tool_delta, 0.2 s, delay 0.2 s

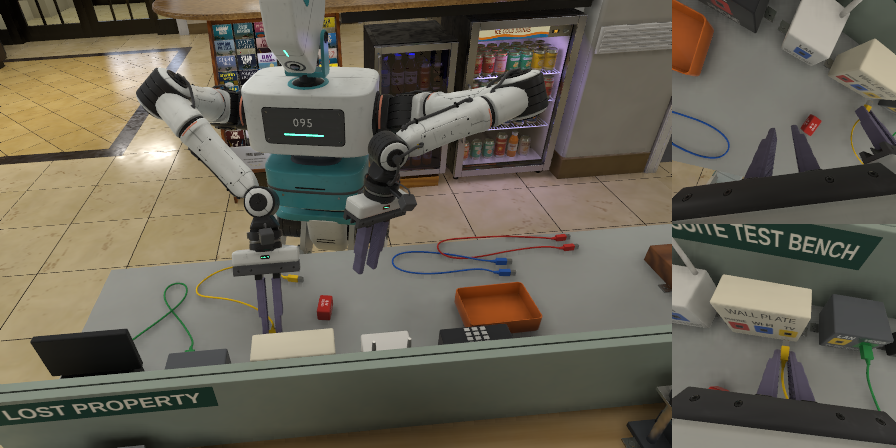R -160 712 629, 4 83 -56, -100 -1 -8, 14. L 32 651 752, -18 98 -9, -78 -19 -60, 28. Base. Camera 762, -3 59 81, 100 5 0

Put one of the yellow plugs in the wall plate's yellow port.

R500500508500500500486 L500500500500500500500 B500500500
